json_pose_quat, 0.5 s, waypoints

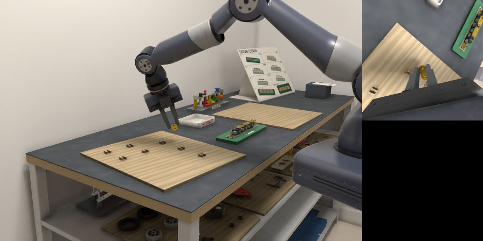R 582 241 75, 1 -38 -92, -38 -85 35, 19. Base. Camera -371 875 381, 79 -56 -25, -57 -82 1
{"arm": {"position": [0.582, 0.241, 0.075], "rotation": [0.189, 0.962, -0.192, 0.041], "gripper": 0.019}, "base": [0.000, 0.000, 0.000]}

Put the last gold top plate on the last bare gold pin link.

{"arm": {"position": [0.540, 0.112, 0.077], "rotation": [0.068, 0.887, -0.456, 0.001], "gripper": 0.000}}
